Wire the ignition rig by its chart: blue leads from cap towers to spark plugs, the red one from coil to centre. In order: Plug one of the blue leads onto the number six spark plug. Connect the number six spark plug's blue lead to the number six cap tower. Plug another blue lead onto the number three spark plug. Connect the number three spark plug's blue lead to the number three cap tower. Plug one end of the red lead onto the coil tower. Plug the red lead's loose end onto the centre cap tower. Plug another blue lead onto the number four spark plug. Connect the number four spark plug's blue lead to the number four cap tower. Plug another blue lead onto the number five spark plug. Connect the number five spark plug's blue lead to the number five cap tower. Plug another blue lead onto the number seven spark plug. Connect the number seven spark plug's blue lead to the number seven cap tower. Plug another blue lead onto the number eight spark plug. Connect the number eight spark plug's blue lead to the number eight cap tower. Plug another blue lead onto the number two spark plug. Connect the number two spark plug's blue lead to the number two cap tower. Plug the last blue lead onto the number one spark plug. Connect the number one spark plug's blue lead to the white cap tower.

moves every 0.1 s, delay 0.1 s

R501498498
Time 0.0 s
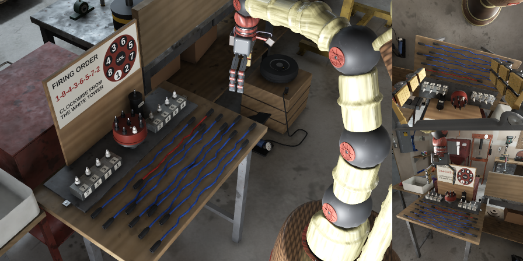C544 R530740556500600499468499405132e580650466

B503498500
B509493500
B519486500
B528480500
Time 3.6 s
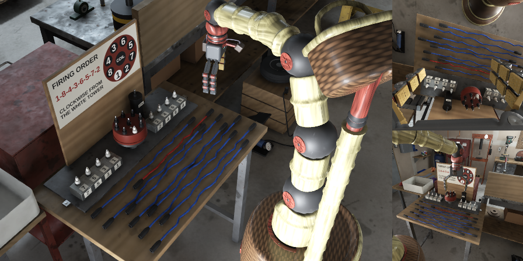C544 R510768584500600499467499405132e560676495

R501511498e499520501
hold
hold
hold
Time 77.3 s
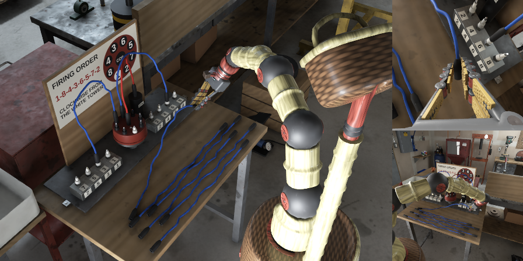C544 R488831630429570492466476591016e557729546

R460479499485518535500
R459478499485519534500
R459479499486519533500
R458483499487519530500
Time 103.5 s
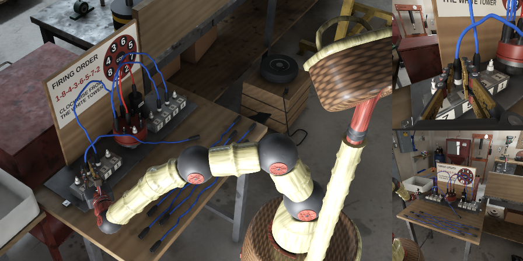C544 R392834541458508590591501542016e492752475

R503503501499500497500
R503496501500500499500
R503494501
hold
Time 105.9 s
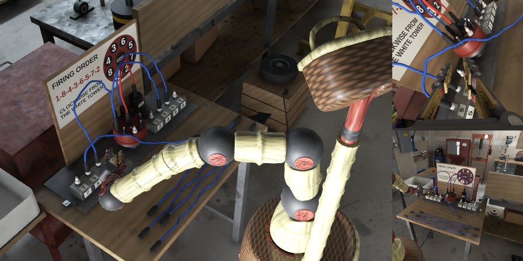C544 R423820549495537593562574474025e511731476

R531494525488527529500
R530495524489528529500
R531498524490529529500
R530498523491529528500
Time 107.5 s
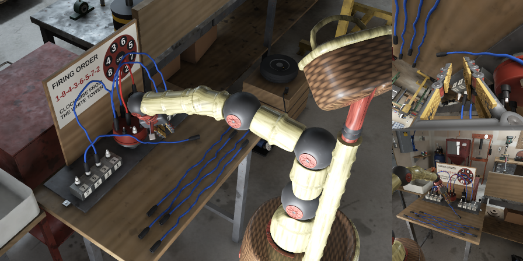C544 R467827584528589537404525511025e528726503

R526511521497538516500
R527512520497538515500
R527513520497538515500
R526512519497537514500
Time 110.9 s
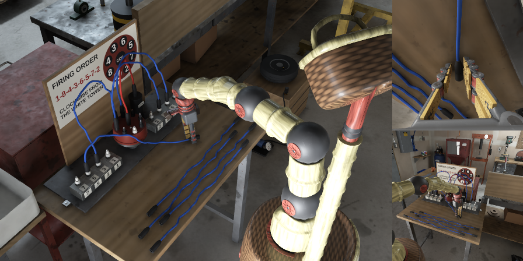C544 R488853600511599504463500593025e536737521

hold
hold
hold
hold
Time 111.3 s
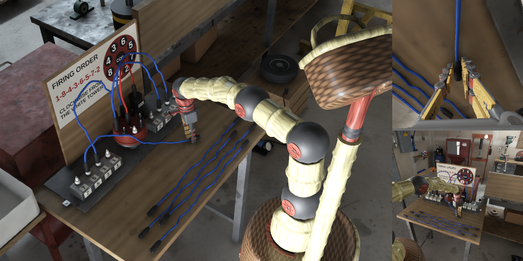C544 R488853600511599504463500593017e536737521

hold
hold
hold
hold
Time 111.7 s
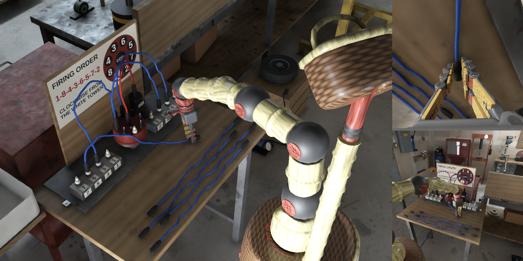C544 R488853600511599504463500593016e536737521

R500497499
R500489499500500501500
R499478498499501503500
R493468497495504511500
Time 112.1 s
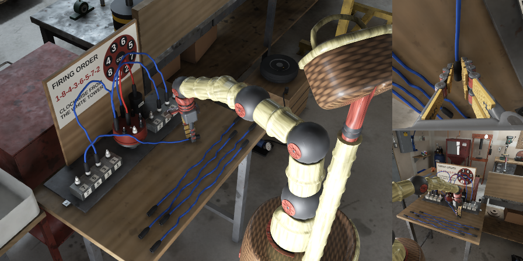C544 R488848600508600503464500593016e537735520

R486463496490507520500
R479465497486509528500
R475469496485509534500
R472472496487510537500
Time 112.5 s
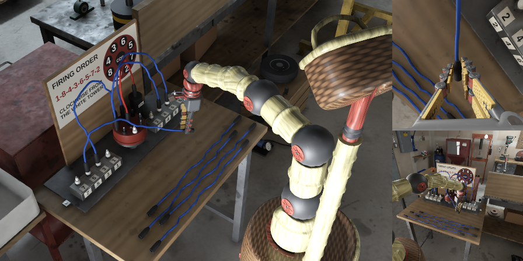C544 R479836599469594487475505597016e545730521

R472470497489512538500
R471469496491514538500
R471468497493515538500
R470467497496517537500
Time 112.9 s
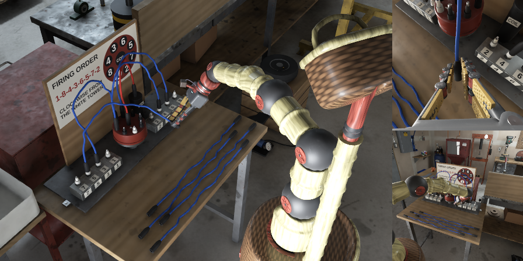C544 R467824598425565489491507599016e554731519

R469465498499519535500
R469464498502522531500
R469465498504524528500
R469468499507524522500
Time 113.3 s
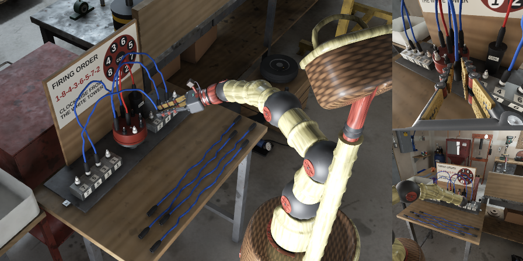C544 R455812598406533512515505599016e557734507

R468472501508523517500
R465481505507520512500
R461495510505514508500
R461507513503508504500
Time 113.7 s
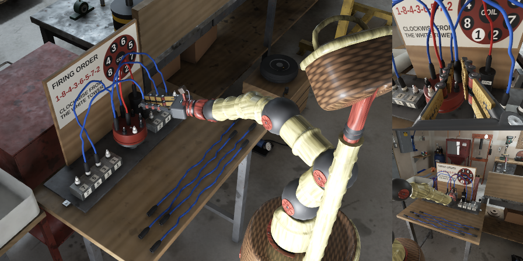C544 R441804600409514540540501592016e552733503

R469511512502504502500
R481508508
R493503502
hold
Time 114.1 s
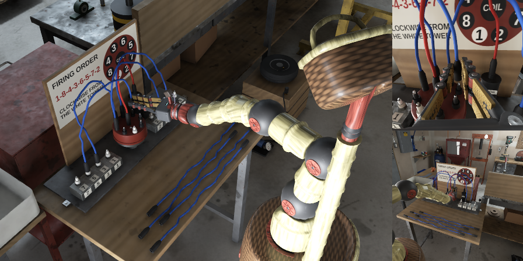C544 R432808604410512543543500590016e546738507

hold
hold
hold
hold
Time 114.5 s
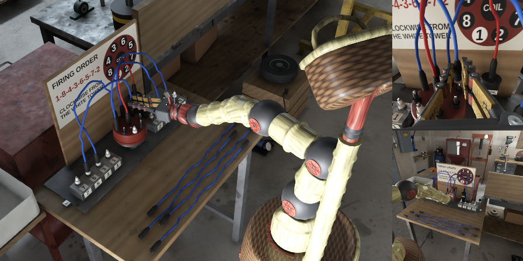C544 R432808604410512543543500590016e546738507

hold
R500497498
hold
hold
hold
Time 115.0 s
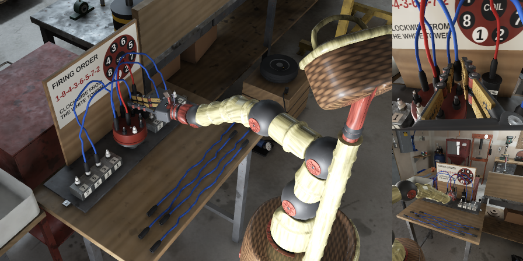C544 R432808604410512543543500590016e546738507

R501505501499500498500
R501512502499499497500
R501517501
R501518499500500499500
R502518498499500498500
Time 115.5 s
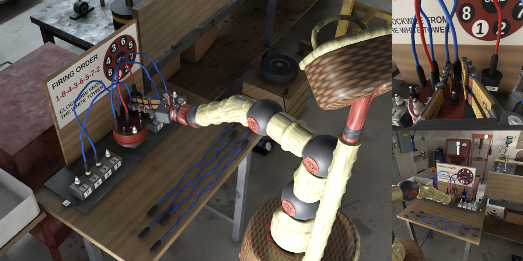C544 R432813605410514542542500591016e544740509

R502524497498500496500
R503529497497500495500
R504532496497501494500
R504533496496501493500
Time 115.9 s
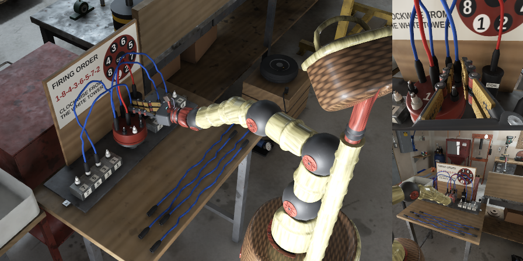C544 R432815605410514542542499591016e543742511

R504531496
R503524497496500494500
R503513498497500497500
R502504499498500498500
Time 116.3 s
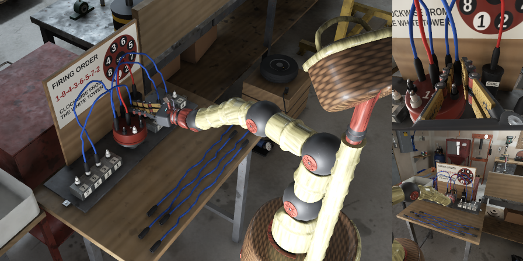C544 R432816605410515542542499591016e543742510

R502497499499500500500
R501495499
hold
hold
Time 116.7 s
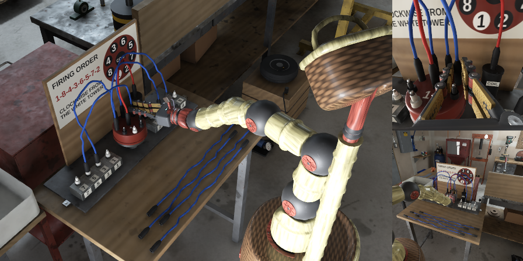C544 R432816605410515542542500591016e544741510

R501495499500500500510
R501495499500500500509
hold
hold
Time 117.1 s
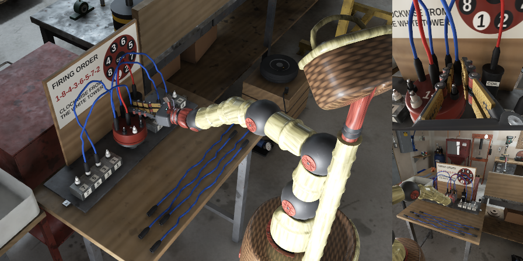C544 R432816605410515542542500591019e544741510

hold
hold
R505498496
R514493492
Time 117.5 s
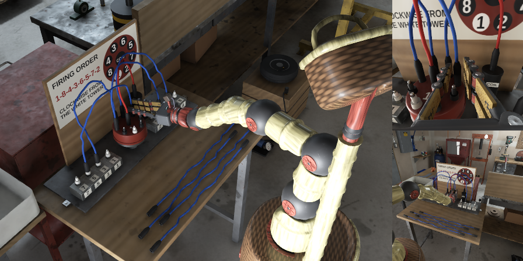C544 R432815605410515542542500591025e544740509

R528487486
R542483479501499499500
R545486470506494495500
R537493461515486489500
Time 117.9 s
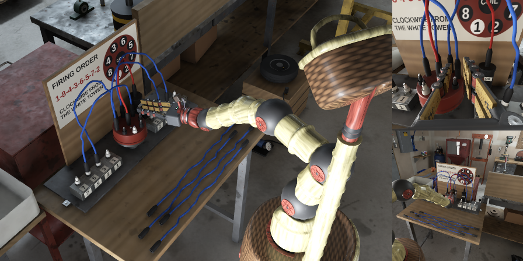C544 R446810597410516540540496592025e554732501

R522502458522479484500
R509509460526475482500
R501512462528473482500
R500513463529472484500
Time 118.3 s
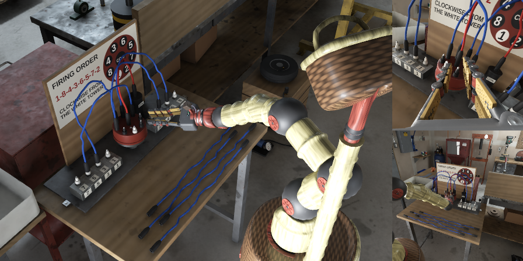C544 R452813579406529516500454589025e558728498

R501511464530470486500
R502511465530470487500
R501511466530469488500
R501511466529469489500
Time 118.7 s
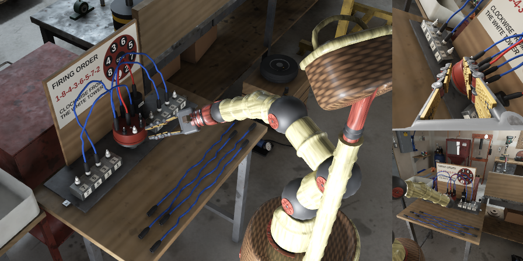C544 R452817567409542495464429561025e558727498

R501510467529468490500
R501509467529467492500
R501509468528467493500
R501510469527466493500
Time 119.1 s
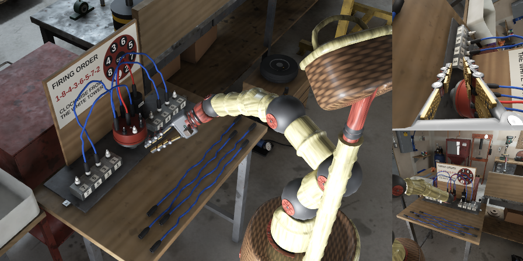C544 R452823553424560475438421500025e556726497

R501509470527466494500
R501509470526465495500
R502508471525465496500
R502508472524464496500
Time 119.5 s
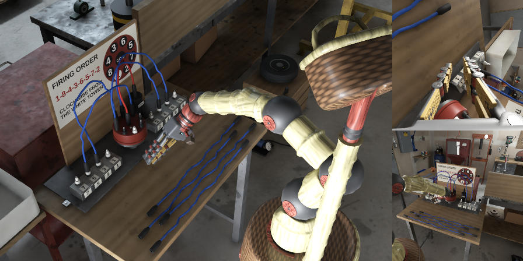C544 R452827541443575467447436444025e553725495

R501508473523464497500
R501507473522463497500
R502508473521463497500
R502508473520463497500
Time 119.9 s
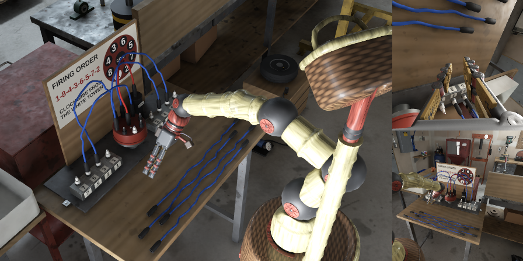C544 R452830532461586467479457412025e550724492

R501508474520462497500
R501507475519461498500
R501506475518461498500
R501506475517461497500
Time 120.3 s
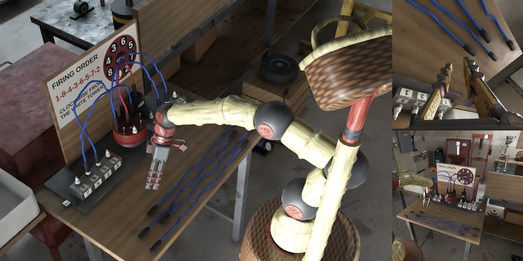C544 R453834520482596478536485408025e547723487

R501506476516462497500
R501507477515463497500
R501506480512468497500
R502503485509476497500
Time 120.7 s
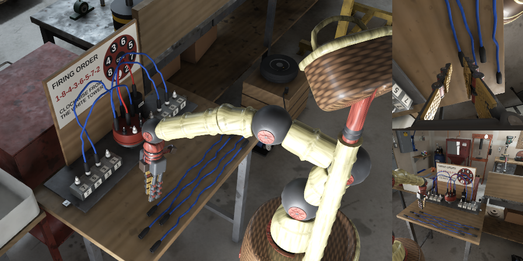C544 R452837512493599490572498431025e545723482

R502501492505485498500
hold
R501499500
hold
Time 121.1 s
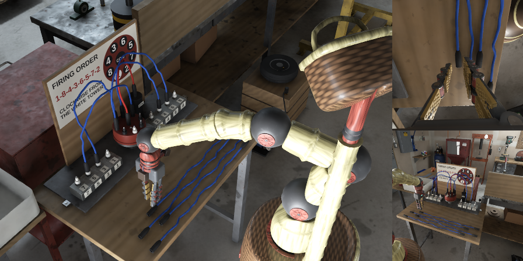C544 R453838510496600494581500441025e544723481

hold
hold
Re489479504
R502499501
hold
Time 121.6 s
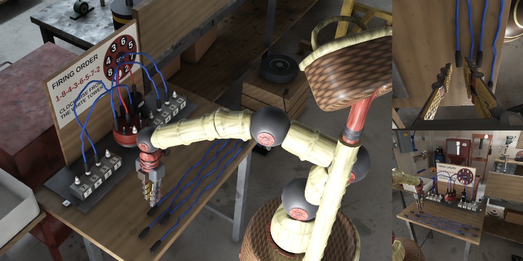C544 R453838510496600494581499441025e544721482

R502498501
hold
hold
R501499501
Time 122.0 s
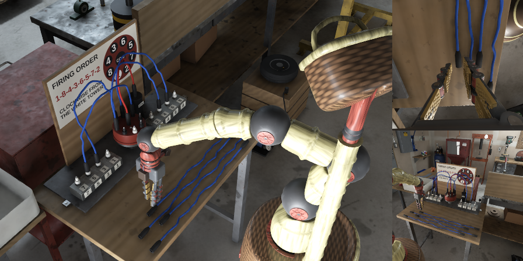C544 R453838510496600494581500441025e544721482

R501504501
R502512500500499501500
R502521500
R502528500
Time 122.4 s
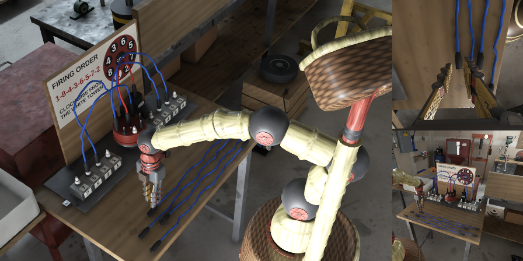C544 R453843510496600494581500442025e543723482

R501528500
R501524499
R501514499
R501506500
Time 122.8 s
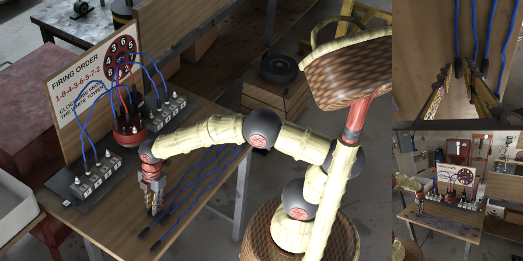C544 R453853510496600494581500442025e539726483

hold
hold
R501498500500499500475
hold
R501498500500500500500
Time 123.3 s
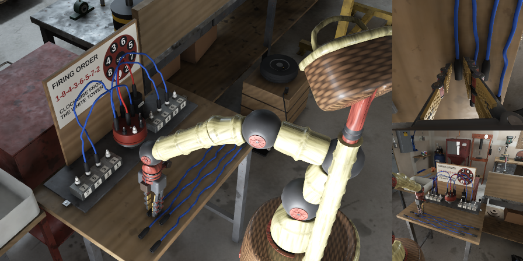C544 R453853510496600494582500442025e539726483

hold
hold
hold
hold
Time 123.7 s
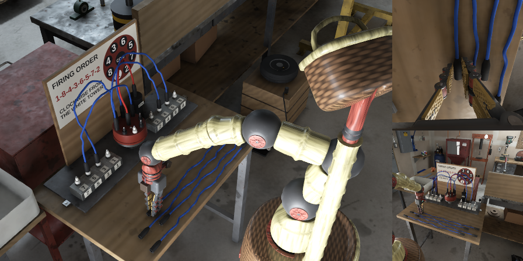C544 R453853510496600494581500442017e539726483

hold
hold
hold
R501497501
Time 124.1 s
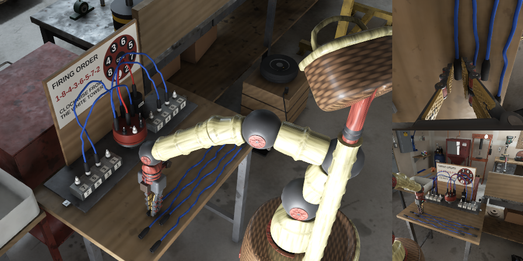C544 R453853510496600494581500442017e539726483

R500488501500499500500
R497478501502497499500
R485469504509490497500
R472469507517482495500
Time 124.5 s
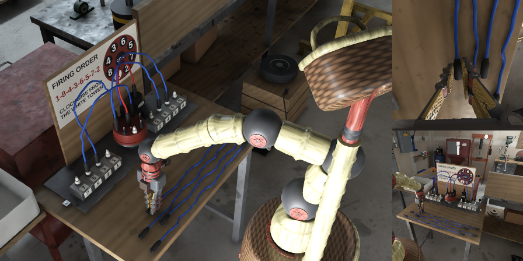C544 R452848510497600496583501444016e539724482

R460473509524477493500
R455479510529476493500
R452480510532477494500
R452480510534478496500
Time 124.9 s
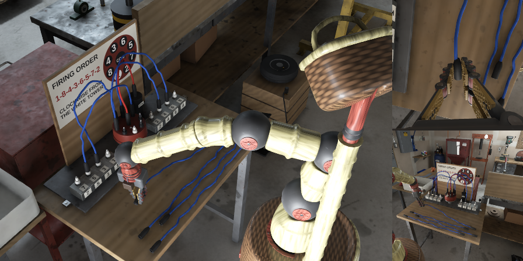C544 R436838514503596529596505474016e526726477

R452479511535479497500
R452479511536480498500
R451479511537481500500e469526481
R451479510537482502500
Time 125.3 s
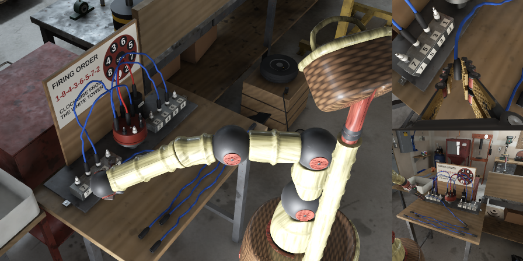C544 R416830519494572569600505504016e514734470

R451479509537482505500
R450478510536482507500
R451483511533483508500
R454490514529484508500
